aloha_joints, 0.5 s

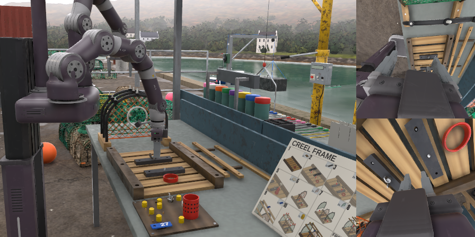R joints -40 57 31 68 1 24 47, 396 93 92, 0 0 -100, -13 -99 0, 29. L joints 52 0 8 126 0 47 36, 232 406 418, 0 0 -100, 100 -4 0, 94. Torso joints 828. Base. Camera 259 -1454 591, 14 97 -21, 99 -14 2
[0.902, -0.006, 0.135, 2.198, 0.000, 0.813, 0.627, 1.00, -0.696, 0.999, 0.535, 1.183, 0.009, 0.421, 0.815, 0.31, 0.828, 0.000, 0.000, 0.000]

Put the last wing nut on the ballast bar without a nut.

[0.903, -0.006, 0.135, 2.197, 0.000, 0.813, 0.626, 1.00, -0.470, 0.877, 0.656, 1.350, 0.014, 0.258, -0.046, 0.31, 0.828, 0.000, 0.000, 0.000]
